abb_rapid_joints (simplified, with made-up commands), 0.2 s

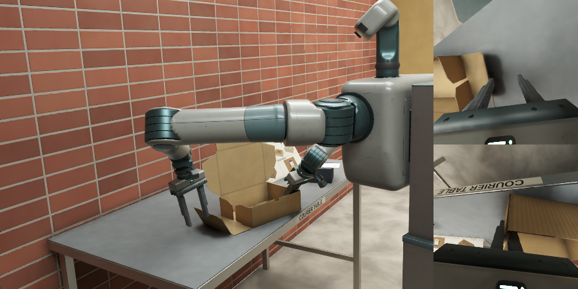R joints 76 33 -112 126 23 -86 109, 573 -140 37, 64 -4 -77, 5 100 -1, 9. L joints 94 50 -116 97 100 -60 39, 606 295 69, -1 -19 -98, 5 98 -20, 67. Torso joints 730. Base. Camera -583 1151 624, 76 -62 -20, -64 -77 -6
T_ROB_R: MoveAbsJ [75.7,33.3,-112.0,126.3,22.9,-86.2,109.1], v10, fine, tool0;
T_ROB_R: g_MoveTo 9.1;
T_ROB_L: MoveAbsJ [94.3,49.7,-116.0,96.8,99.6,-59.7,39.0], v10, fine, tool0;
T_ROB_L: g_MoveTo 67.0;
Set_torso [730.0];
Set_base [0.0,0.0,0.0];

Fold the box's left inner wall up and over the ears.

T_ROB_R: MoveAbsJ [75.6,33.2,-111.9,126.3,22.8,-86.0,109.2], v10, fine, tool0;
T_ROB_R: g_MoveTo 4.5;
T_ROB_L: MoveAbsJ [87.3,52.2,-109.8,93.8,110.4,-54.1,27.7], v150, fine, tool0;
T_ROB_L: g_MoveTo 67.6;
